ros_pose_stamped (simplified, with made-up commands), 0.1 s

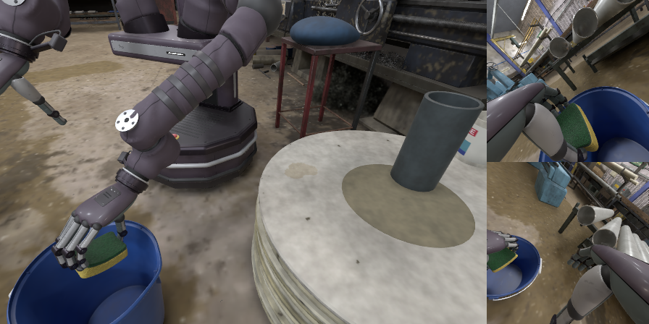R 657 112 502, 0 0 -100, 100 0 0, 114, tips 15 -24 137, 21 109 141, 4 109 141, -13 110 136, -28 111 118. L 715 305 306, 35 -6 -93, -92 16 -36, 75, tips 15 3 140, 21 -87 141, 4 -86 140, -13 -82 136, -28 -83 120. Camera 841 719 747, -72 -39 -58, -47 88 0
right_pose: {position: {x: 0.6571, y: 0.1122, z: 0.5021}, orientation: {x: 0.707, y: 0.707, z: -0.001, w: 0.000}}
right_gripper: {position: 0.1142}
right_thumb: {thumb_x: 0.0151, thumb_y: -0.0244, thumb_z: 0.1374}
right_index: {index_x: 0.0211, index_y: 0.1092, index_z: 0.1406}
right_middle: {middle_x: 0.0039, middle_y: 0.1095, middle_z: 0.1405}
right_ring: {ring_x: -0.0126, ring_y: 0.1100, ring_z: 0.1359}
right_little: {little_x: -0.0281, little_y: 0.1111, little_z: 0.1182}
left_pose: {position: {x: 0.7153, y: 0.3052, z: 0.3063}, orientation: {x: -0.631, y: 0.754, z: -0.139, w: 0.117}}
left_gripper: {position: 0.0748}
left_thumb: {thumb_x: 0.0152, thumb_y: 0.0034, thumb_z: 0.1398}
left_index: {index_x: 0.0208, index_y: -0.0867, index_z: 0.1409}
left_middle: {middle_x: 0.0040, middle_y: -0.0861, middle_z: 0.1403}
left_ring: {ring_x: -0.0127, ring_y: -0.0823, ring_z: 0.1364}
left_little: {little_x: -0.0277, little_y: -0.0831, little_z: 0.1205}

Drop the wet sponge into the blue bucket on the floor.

right_pose: {position: {x: 0.6570, y: 0.1119, z: 0.5020}, orientation: {x: 0.707, y: 0.707, z: -0.001, w: 0.000}}
left_pose: {position: {x: 0.7168, y: 0.3042, z: 0.3057}, orientation: {x: -0.632, y: 0.753, z: -0.140, w: 0.118}}
left_gripper: {position: 0.0598}
left_thumb: {thumb_x: 0.0146, thumb_y: 0.0002, thumb_z: 0.1398}
left_index: {index_x: 0.0208, index_y: -0.0839, index_z: 0.1407}
left_middle: {middle_x: 0.0041, middle_y: -0.0843, middle_z: 0.1397}
left_ring: {ring_x: -0.0125, ring_y: -0.0807, ring_z: 0.1361}
left_little: {little_x: -0.0277, little_y: -0.0829, little_z: 0.1205}
